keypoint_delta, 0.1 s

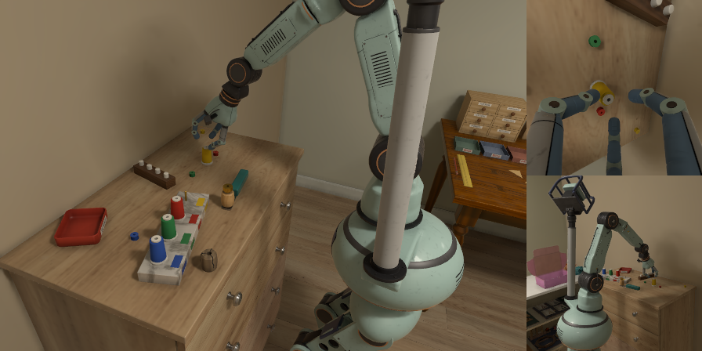R -142 473 970, -43 89 16, -53 -39 75, 45, tips 0 -31 147, 26 15 147, -26 15 147. Base. Camera 563, 3 52 85, 100 -6 0

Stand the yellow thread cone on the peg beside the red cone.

R500501507503502499500498507t500500500i501500500m500500500 B500500500
